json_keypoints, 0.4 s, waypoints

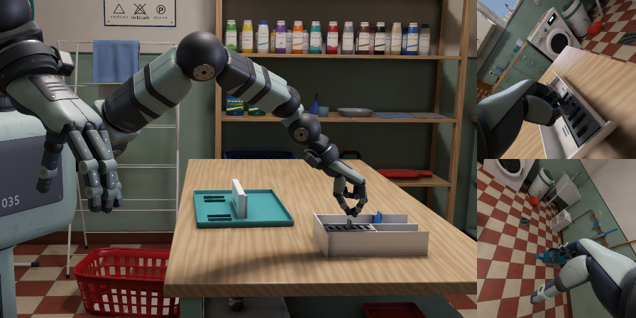R 510 -223 283, 0 0 -100, 100 0 0, 81, tips 13 -10 103, 18 89 104, 3 90 105, -11 90 102. L 517 504 91, 3 -2 -100, -82 -57 -2, 0, tips 14 -39 100, 20 -49 104, 5 -46 102, -8 -34 54. Base. Camera 936 -590 419, -53 83 -19, 84 54 1
{"right": {"points": [510.1, -223.3, 402.7, 459.6, -223.3, 282.8, 560.2, -223.3, 282.7], "thumb": [12.5, -10.4, 103.3], "index": [17.7, 89.0, 104.3], "middle": [3.3, 89.6, 105.3], "ring": [-10.5, 89.9, 102.2]}, "left": {"points": [513.0, 506.0, 210.5, 508.9, 498.3, 90.4, 525.4, 509.6, 90.8], "thumb": [14.3, -38.5, 100.1], "index": [19.9, -49.2, 104.2], "middle": [5.1, -45.5, 102.0], "ring": [-8.1, -33.8, 53.9]}, "base": [0.0, 0.0, 0.000]}

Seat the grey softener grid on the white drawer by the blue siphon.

{"right": {"points": [510.4, -223.2, 402.6, 459.9, -223.3, 282.7, 560.5, -223.3, 282.5]}, "left": {"points": [513.9, 506.0, 213.3, 503.0, 493.9, 93.1, 532.7, 514.2, 93.7], "thumb": [12.5, -24.5, 104.5], "index": [19.9, -54.0, 105.2], "middle": [5.0, -54.0, 105.3], "ring": [-8.1, -34.0, 55.8]}, "base": [0.0, 0.1, 0.000]}
